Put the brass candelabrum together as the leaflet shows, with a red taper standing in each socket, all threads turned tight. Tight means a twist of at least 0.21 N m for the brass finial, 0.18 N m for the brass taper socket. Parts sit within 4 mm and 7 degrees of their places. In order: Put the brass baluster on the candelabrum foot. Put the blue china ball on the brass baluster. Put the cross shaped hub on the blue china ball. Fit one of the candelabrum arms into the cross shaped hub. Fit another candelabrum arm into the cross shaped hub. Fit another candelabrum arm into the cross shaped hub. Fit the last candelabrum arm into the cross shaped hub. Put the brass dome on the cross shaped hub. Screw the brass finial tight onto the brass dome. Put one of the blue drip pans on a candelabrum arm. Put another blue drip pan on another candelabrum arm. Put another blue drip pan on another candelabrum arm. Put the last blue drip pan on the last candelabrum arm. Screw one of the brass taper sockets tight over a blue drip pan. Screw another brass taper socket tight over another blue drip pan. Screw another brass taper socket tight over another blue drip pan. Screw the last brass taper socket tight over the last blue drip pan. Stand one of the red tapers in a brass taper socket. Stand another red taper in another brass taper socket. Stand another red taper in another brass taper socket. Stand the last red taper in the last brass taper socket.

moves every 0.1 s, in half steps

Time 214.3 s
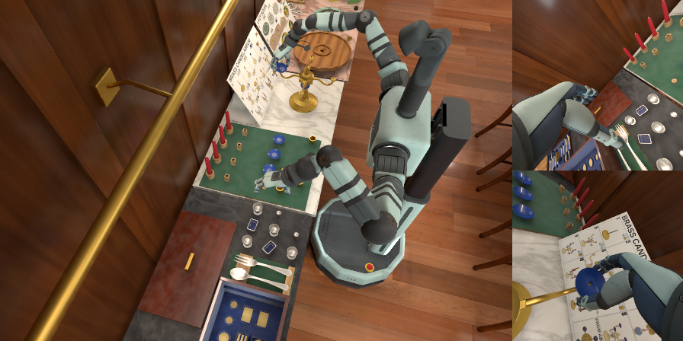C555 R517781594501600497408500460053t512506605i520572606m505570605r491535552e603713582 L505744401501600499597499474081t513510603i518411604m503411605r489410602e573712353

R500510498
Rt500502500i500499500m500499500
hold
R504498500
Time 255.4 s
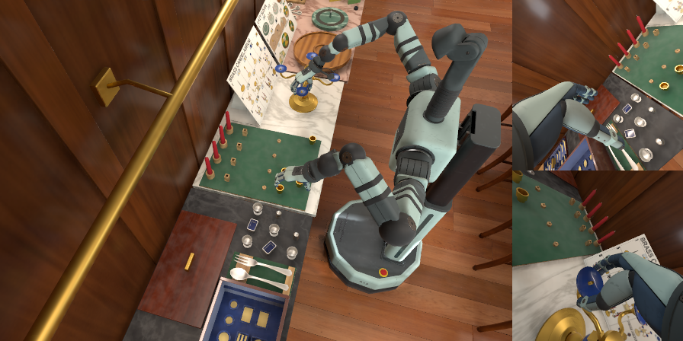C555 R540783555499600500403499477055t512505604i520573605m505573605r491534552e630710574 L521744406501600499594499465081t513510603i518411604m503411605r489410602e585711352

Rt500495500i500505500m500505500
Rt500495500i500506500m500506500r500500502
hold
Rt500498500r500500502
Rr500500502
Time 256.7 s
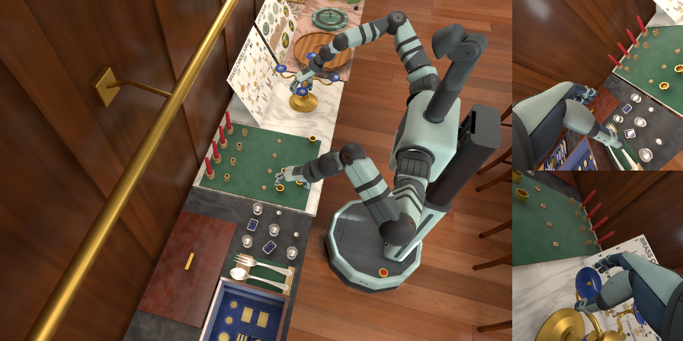C555 R540781555499600500403499477067t512500605i520579605m505579605r491534556e630710574 L521744406501600499594499465081t513510603i518411604m503411605r489410602e584711352

R502478500
R502484500
R502492500
hold
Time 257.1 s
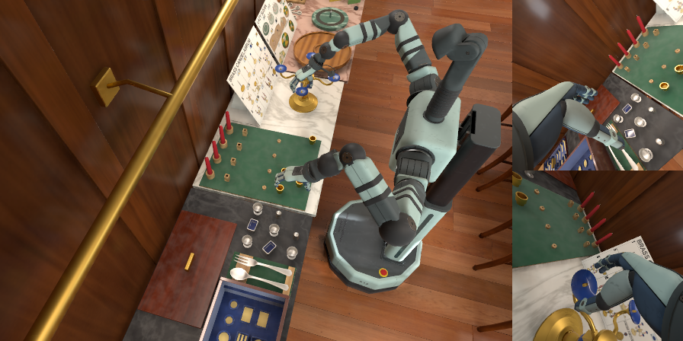C555 R540779555499600500403499477067t512500605i520579605m505579605r491534556e630708574 L521744406501600499594499465081t513510603i518411604m503411605r489410602e585711352

hold
hold
R502490478500498500500t500503500i500496500m500496500
R502486452500496500500t500507500i500493500m500493500
R497498418500492500500t500510500i500490500m500490500
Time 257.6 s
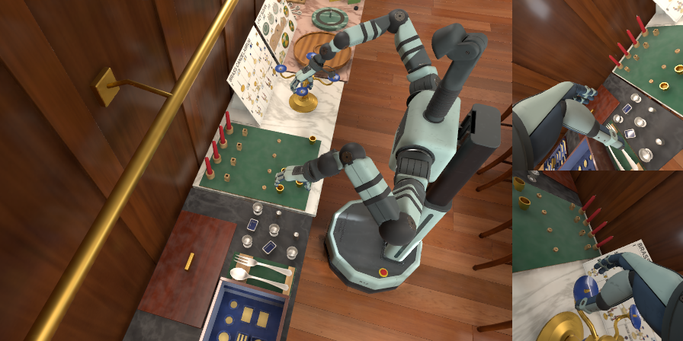C555 R540777550499600500403499475060t512503605i520575605m505576605r491534556e629707572 L521744406501600499594499465081t513510603i518411604m503411605r489410602e584711352

R495516390500488500500t500509500i500495500m500495500
R495530380500488500500t500504500i500495500m500495500e444502470
R495538380500488500500t500503500m500496500e438508466
R495542380500488500500t500502500m500498500r500500499e432508459
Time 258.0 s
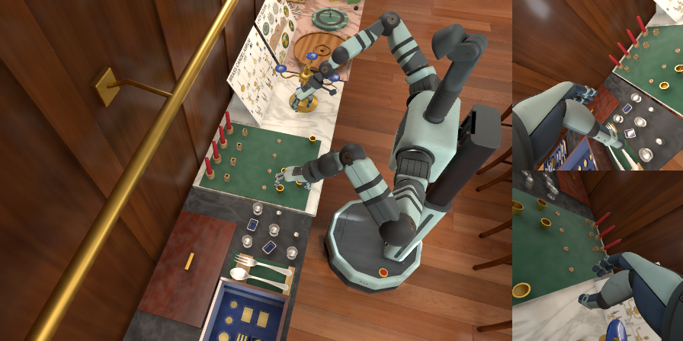C555 R539783524499600500406499467045t512510605i520568605m505568605r491534556e618706566 L521745406501600499594499465081t513510603i518411604m503411605r489410602e585712352

R495542380500488500500t501500500m500499500r501500500e428510451
R497544382500488500500t500501500i500499500m500499500
R497546384498488500500t500503500i500498500m500498500r500500499
R495548384498488500500t500501500i500499500m500499500r499500500
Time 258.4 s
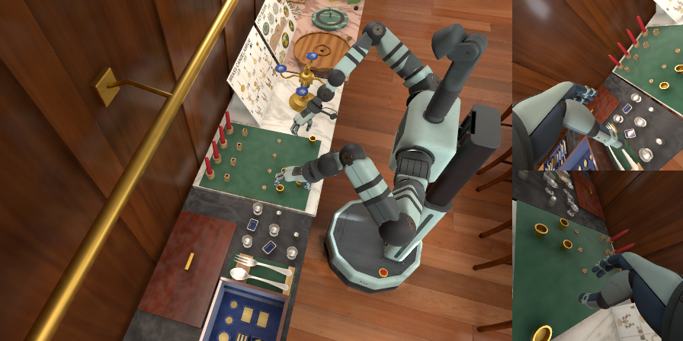C555 R538793498500600500409500458042t513512605i520567605m505566605r492534555e603709553 L521744406501600499594499465081t513510603i518411604m503411605r489410602e585711352

R495548384500488500500
R497552386500488500500m500501500r500500501
R497552388500488502500e445548424
R497550394500488502500
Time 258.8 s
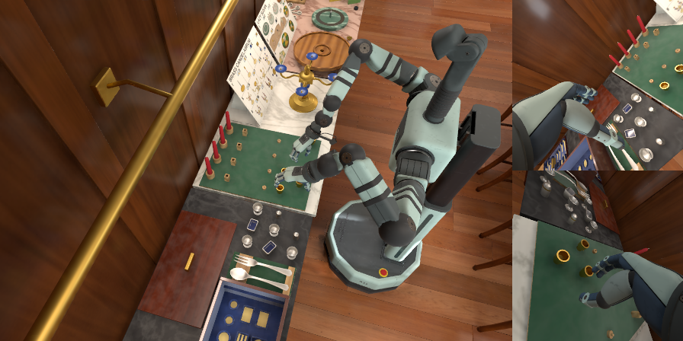C555 R537805472500600499413500450042t513512605i520566605m505567605r492534556e589716536 L521745406501600499594499465081t513510603i518411604m503411605r489410602e585711352

R497548406500490500500
R497538430498492500500
R500526458
R502512482
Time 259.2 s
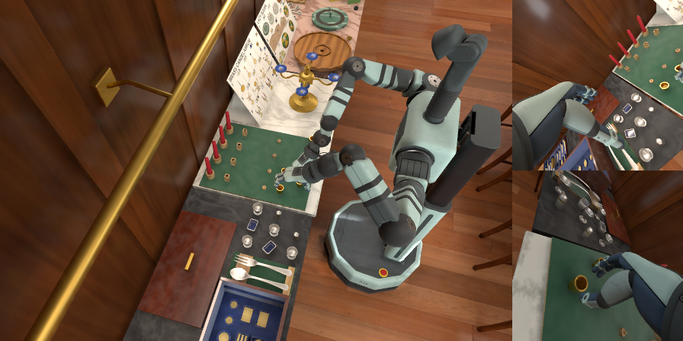C555 R536813456501600499416500445042t513512605i520566605m505567605r492534556e584724523 L521745406501600499594499465081t513510603i518411604m503411605r489410602e585711352

hold
hold
hold
hold
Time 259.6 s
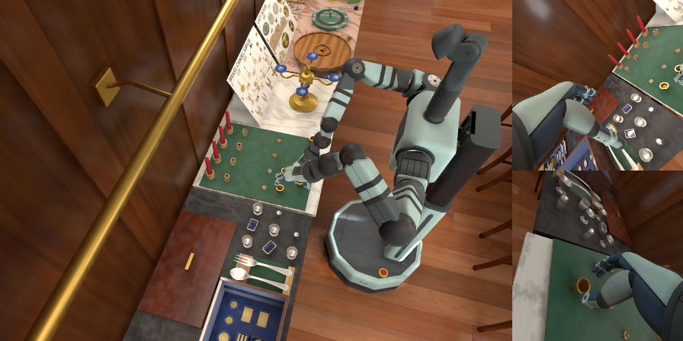C555 R537814455501600499416500445042t513512605i520566605m505567605r492534556e583725522 L521744406501600499594499465081t513510603i518411604m503411605r489410602e585711352

hold
hold
R502498504
hold
hold
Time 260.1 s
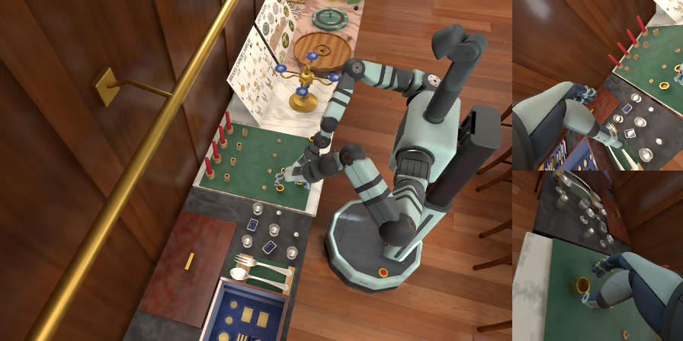C555 R536814456501600499416500445042t513512605i520566605m505567605r492534556e583725522 L521744406501600499594499465081t513510603i518411604m503411605r489410602e585711352

hold
R502518500500498500500
R502538502
R502538502
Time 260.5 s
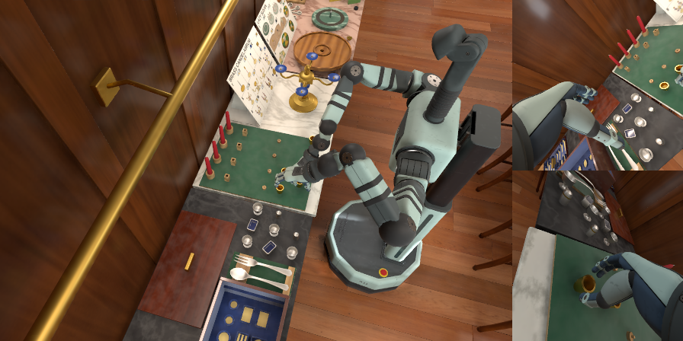C555 R536819456501600499417500444042t513512605i520566605m505567605r492534556e583728522 L521744406501600499594499465081t513510603i518411604m503411605r489410602e585711352

R502528500500500502500
hold
R502502502
hold
hold
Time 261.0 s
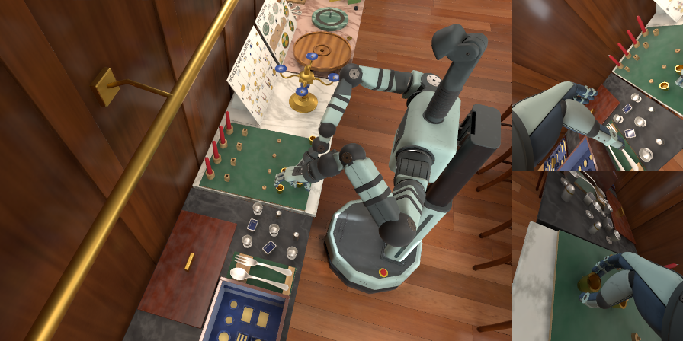C555 R536822456500600499417500444042t513512605i520566605m505567605r492534556e582730521 L521744406501600499594499465081t513510603i518411604m503411605r489410602e585711352

R502500502t500502500i500498500m500498500
R502502502500502500500t500505500i500495500m500495500
Ri500495500m500495500
R502500500t500505500i500495500m500495500
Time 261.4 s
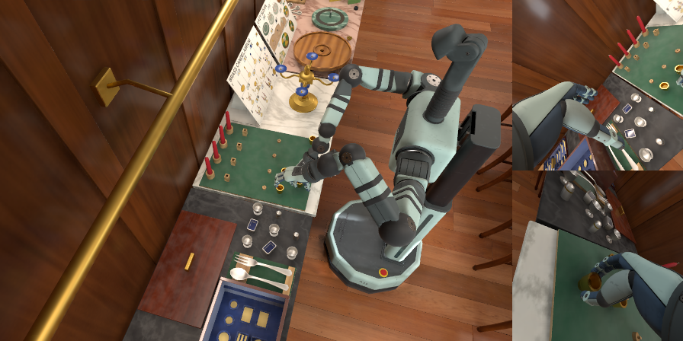C555 R536822456500600499416500445033t513516605i520561605m505562605r492534556e582730521 L521744406501600499594499465081t513510603i518411604m503411605r489410602e585711352

Rt500504500i500495500m500495500
Rt500504500i500495500m500495500
Rt500505500i500495500m500495500
Rt500499500i499500500m500495500
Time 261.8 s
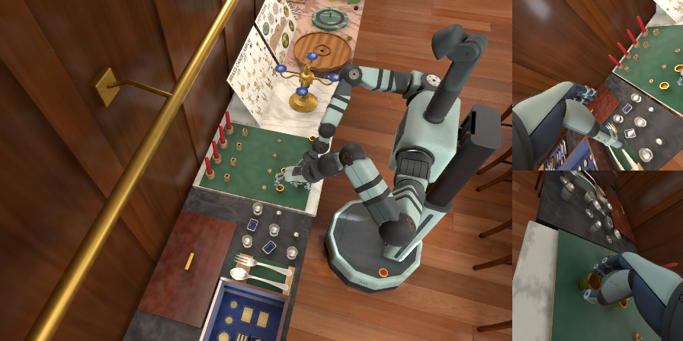C555 R536822456500600499416500445026t513519605i520558606m505557606r492534556e582731521 L521744406501600499594499465081t513510603i518411604m503411605r489410602e585711352

Rt500502500i499498500m500499500
Rt500507498i499496499m500498499r500500499
Rt501513497i500494498m500497498r500500497
Rm500496498
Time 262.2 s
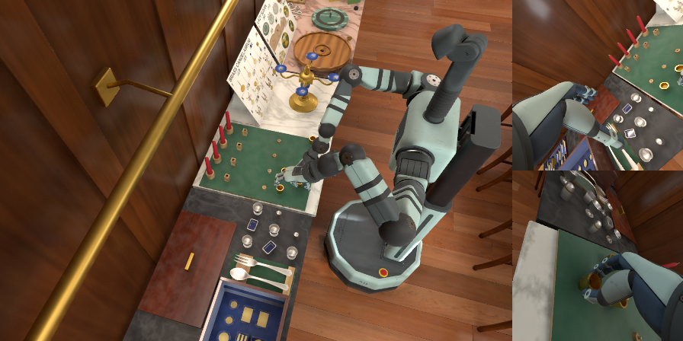C555 R536823456500600499416500445025t513520604i520558605m505556605r492534554e582731521 L521744406501600499594499465081t513510603i518411604m503411605r489410602e585711352

Ri499493498m500495498
Ri499493499r500500498
R502496500r500500498
R504484502500498500500t501512498r500500498
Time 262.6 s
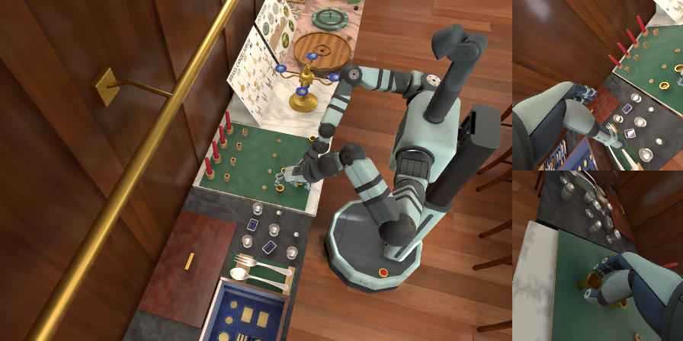C555 R536822456500600499417500445024t513520604i520557606m505556605r492534551e582731521 L521744406501600499594499465081t513510603i518411604m503411605r489410602e585711352

R506470510500494500500r500500498
R516458538500480500500t501512497i499493498r500500498
R527448568498462500500r500500498e529456582
R535440592498448500500e543454602
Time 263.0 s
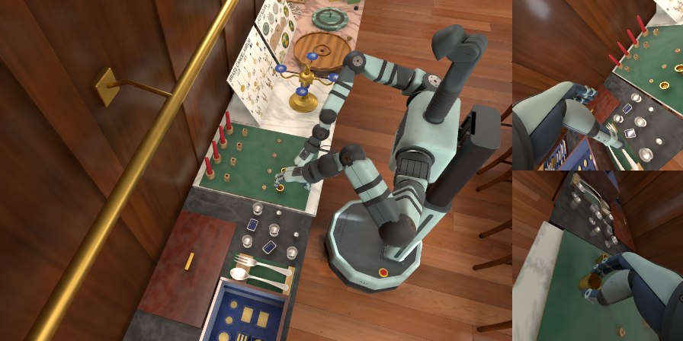C555 R540813466500600499429499429024t512520604i520557606m505556605r492534549e586723531 L521745406501600500594499465081t513510603i518411604m503411605r489410602e585711352

R541436604500440500500e553452596
R545438608500436498500r500501499e559456586
R545440608500436498500
R543440610500436500500
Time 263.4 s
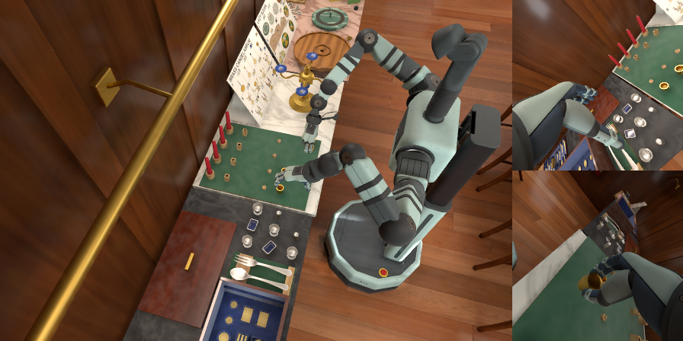C555 R548799490500600499469500405024t512520604i520557605m505556605r492535548e598713550 L521744406501600499594499465081t513510603i518411604m503411605r489410602e585711352

R543442612500436500500
R545444614500436498500r500501499
R545444612500434498500
R543446614502434498500
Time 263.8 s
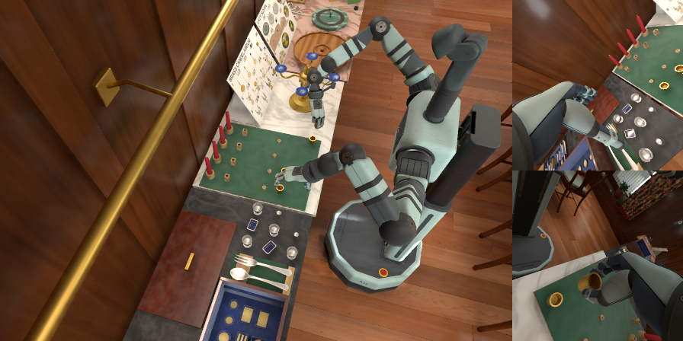C555 R557788514500600500518500402024t512520604i520557605m505556605r492536547e609704556 L521744406501600499594499465081t513510603i518411604m503411605r489410602e585712352

R543448614502434498500
R545450614502434500500
R545452614502434500500
R545454616502432498500
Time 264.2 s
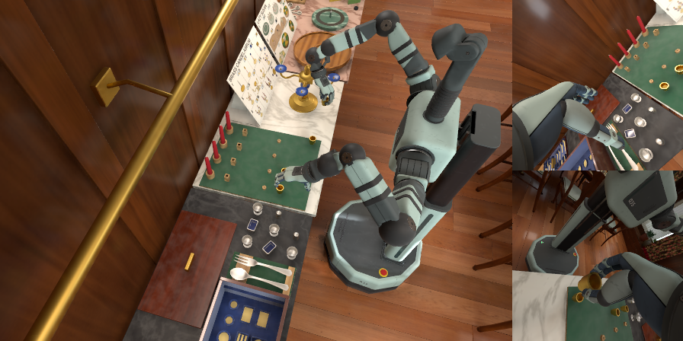C555 R566777539500600500563500422024t512520604i520557605m505556605r492536547e612694550 L521744406501600499594499465081t513510603i518411604m503411605r489410602e585712352

R545456618502432498500
R545460618502432498500e476490450
R545466618502432500500e470506462
R545480616502434500500e464520474
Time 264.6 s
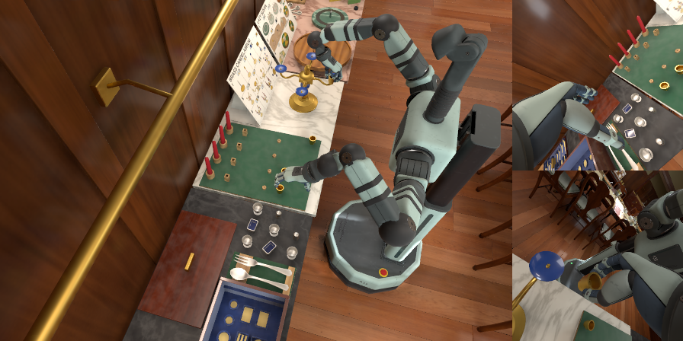C555 R574770565500600500593500462024t512520604i520557605m505556605r492536547e607691539 L521744406501600499594499465081t513510603i518411604m503411605r489410602e585712352

R541494604502440500500e460532482
R529512570500458498500e462538492
R516524536500476498500e470536498
R508518514
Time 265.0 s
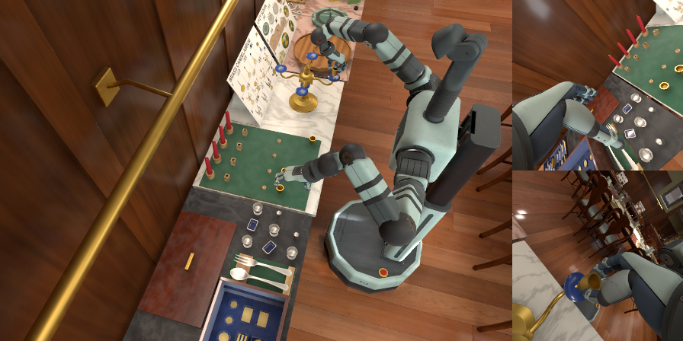C555 R579773578501600500599499489024t512520604i520557605m505556605r492536547e600698537 L521745406501600499594499465081t513510603i518411604m503411605r489410602e585712352

hold
R504500500
hold
hold
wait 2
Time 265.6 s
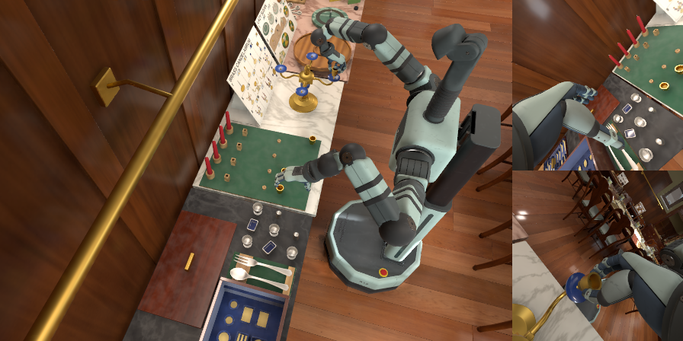C555 R579773578501600500599499489024t512520604i520557605m505556605r492536547e599699537 L521744406501600499594499465081t513510603i518411604m503411605r489410602e585712352

hold
R504500500
Rt502512497
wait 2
R502508498
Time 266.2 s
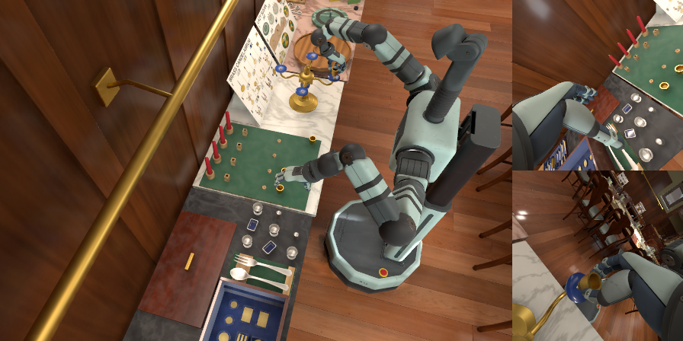C555 R579773578501600500599499489024t513520604i520557605m505556605r492536547e599699537 L521744406501600499594499465081t513510603i518411604m503411605r489410602e585712352

R502516498502500500500
R502520500
R502516500e490518508
R504508500
